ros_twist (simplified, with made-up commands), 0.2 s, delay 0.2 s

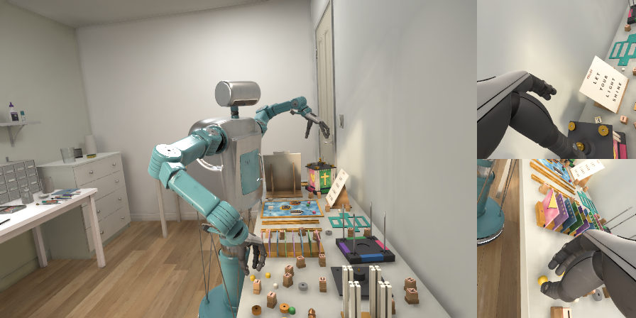R 367 -499 39, -1 -2 -100, 31 95 -2, 23, tips 15 27 125, 22 65 126, 4 66 126. L 360 400 333, 0 0 -100, -99 17 0, 96, tips 15 12 123, 21 -106 124, 4 -106 125. Base. Camera 738 -1182 507, -48 86 -17, 88 48 -8

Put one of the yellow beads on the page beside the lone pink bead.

right_twist: {linear: {x: 0.001, y: -0.006, z: -0.032}, angular: {x: 0.00, y: 0.00, z: 0.00}}
right_gripper: {position: 0.023}
right_thumb: {thumb_x: 0.000, thumb_y: 0.000, thumb_z: 0.000}
right_index: {index_x: 0.000, index_y: 0.000, index_z: 0.000}
right_middle: {middle_x: 0.000, middle_y: 0.000, middle_z: 0.000}
left_twist: {linear: {x: 0.000, y: 0.000, z: 0.000}, angular: {x: 0.00, y: 0.00, z: 0.00}}
left_gripper: {position: 0.096}
left_thumb: {thumb_x: 0.000, thumb_y: 0.000, thumb_z: 0.000}
left_index: {index_x: 0.000, index_y: 0.000, index_z: 0.000}
left_middle: {middle_x: 0.000, middle_y: 0.000, middle_z: 0.000}
cmd_vel: {linear: {x: 0.000, y: 0.000}, angular: {z: 0.00}}
